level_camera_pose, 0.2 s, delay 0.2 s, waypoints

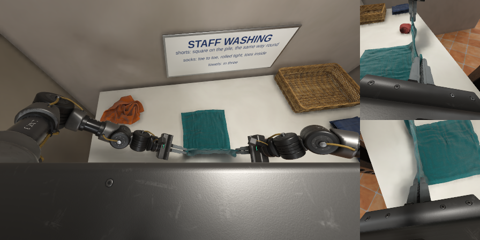R 278 647 165, -46 87 14, 1 -15 99, 3. L 18 650 168, 92 38 -11, -22 25 -94, 4. Base. Head 0 63. Camera 817, 0 89 45, 100 0 0
R569662291454587514501485599003 L505662292592538489478525406004 B500500500 E500500

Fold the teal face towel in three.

R570663290454588512501487599000 L505664291591539489478523405000 E499500
